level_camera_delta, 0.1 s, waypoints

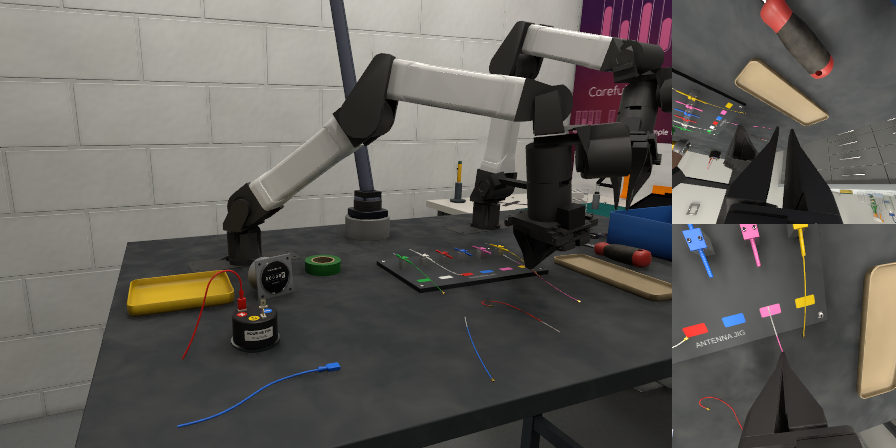R 305 217 692, 17 98 11, 92 -19 33, 0. L 493 137 774, -32 86 -40, 76 -1 -65, 13. Camera 252, 0 22 98, 100 0 0

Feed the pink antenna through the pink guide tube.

R499502505500501501500 L499501500500499500500
